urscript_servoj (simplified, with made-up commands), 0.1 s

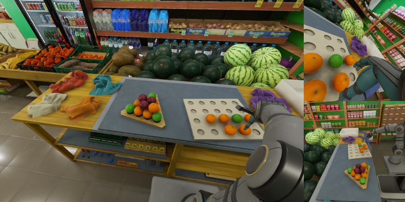R joints 8 1 -26 114 -19 28 28, 425 -259 102, 4 -4 -100, 67 -74 5, 71, tips 13 -3 105, 18 81 105, 3 81 105. Torso joints 381. Base. Camera 21 170 577, 72 10 -69, 14 -99 0
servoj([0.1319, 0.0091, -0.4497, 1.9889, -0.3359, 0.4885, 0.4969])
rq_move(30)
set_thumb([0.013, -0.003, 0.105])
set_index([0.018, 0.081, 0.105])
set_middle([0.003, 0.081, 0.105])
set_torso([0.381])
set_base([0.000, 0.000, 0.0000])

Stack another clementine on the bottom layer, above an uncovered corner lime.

servoj([0.1378, 0.0896, -0.4582, 2.0566, -0.3584, 0.3477, 0.5492])
rq_move(57)
set_thumb([0.013, 0.001, 0.105])
set_index([0.018, 0.076, 0.105])
set_middle([0.003, 0.076, 0.105])
